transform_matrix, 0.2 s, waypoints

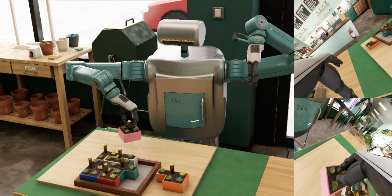R 433 -206 150, 1 -1 -100, 21 98 0, 6, tips 16 35 124, 23 55 125, 5 57 126. L 383 299 344, 1 0 -100, -100 -1 -1, 96, tips 15 12 123, 21 -106 124, 4 -106 125. Base. Camera 1916 227 861, -91 -21 -36, -21 98 -6
right matrix: -0.977 0.211 0.015 0.433 0.211 0.977 -0.006 -0.206 -0.016 -0.003 -1.000 0.150; gripper: 0.006; thumb: 0.016 0.035 0.124; index: 0.023 0.055 0.125; middle: 0.005 0.057 0.126
left matrix: 0.010 -1.000 0.008 0.383 -1.000 -0.010 -0.003 0.299 0.003 -0.008 -1.000 0.344; gripper: 0.096; thumb: 0.015 0.012 0.123; index: 0.021 -0.106 0.124; middle: 0.004 -0.106 0.125
base: 0.000 0.000 0.000

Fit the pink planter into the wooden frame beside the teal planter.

right matrix: -0.874 0.485 0.034 0.477 0.485 0.875 0.002 -0.178 -0.029 0.018 -0.999 0.151; gripper: 0.000; thumb: 0.017 0.053 0.117; index: 0.022 0.047 0.122; middle: 0.005 0.046 0.120
